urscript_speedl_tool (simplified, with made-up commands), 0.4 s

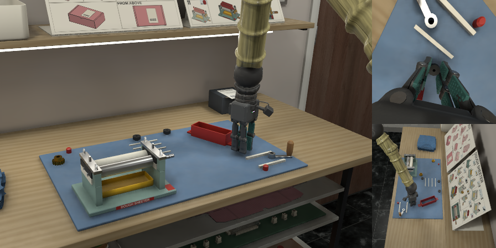R 190 526 1172, 0 100 0, -62 0 -78, 22. Base. Camera 562, 1 37 93, 100 -3 0

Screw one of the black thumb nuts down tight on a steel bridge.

speedl(in_tool([-0.016, 0.110, -0.076, -0.02, 0.02, -0.83]), a=5)
rq_move(227)
set_base([0.000, 0.000, 0.000])
